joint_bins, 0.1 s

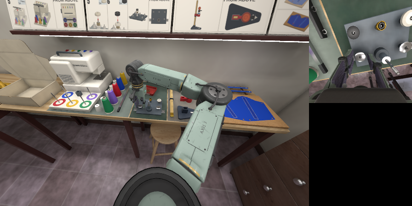R joints 38 100 -85 103 -79 92 -98, 707 124 41, 0 0 -100, -28 -96 0, 39. Torso joints 560. Camera 238 5 513, 72 4 -69, 6 -100 0

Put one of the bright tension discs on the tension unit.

128 128 128 128 128 128 128 0 128
